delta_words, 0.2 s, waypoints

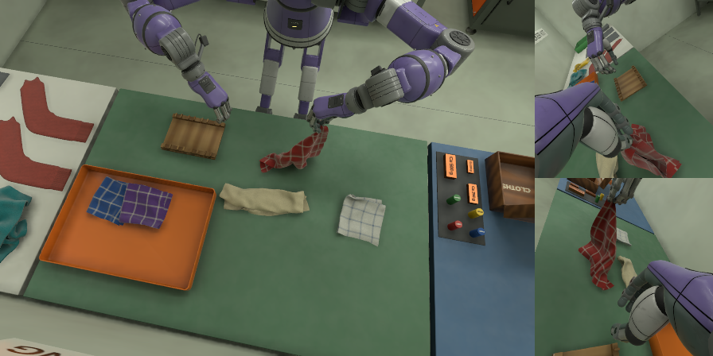R -133 782 544, 0 100 0, 73 0 -68, 26, tips 15 26 124, 21 68 125, 4 67 125, -13 68 122. L 169 739 478, -4 100 1, 99 4 -15, 0, tips 15 -42 123, 21 -55 125, 4 -53 124, -13 -49 122. Base. Camera 971, 2 93 38, 100 -2 0

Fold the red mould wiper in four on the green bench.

R right 10 down 5 tipaway 0 close 1t500500500i500501500m500501500r500501500 L right 20 down 20 tipleft 2t501493498i499507497m500500499r500500500 B500500500
